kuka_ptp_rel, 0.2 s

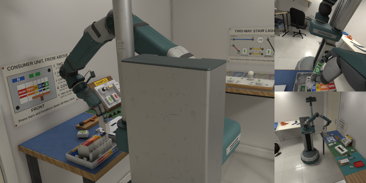R joints -94 48 81 92 -147, 57 441 166, 34 -11 -93, -36 -93 -2, 25, tips 15 19 124, 16 73 125, 6 45 63. Torso joints 689. Base. Camera -598 -322 586, 72 62 -31, 63 -77 -6

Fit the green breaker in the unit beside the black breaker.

PTP_REL {A1 -0.13, A2 0.03, A3 -0.05, A4 0.03, A5 0.15}
GRIP(9.8)
SET_thumb({thumb_x 0.8, thumb_y -0.2, thumb_z -0.9})
SET_base({forward 56.5, left 2.7, turn_left 6.20})
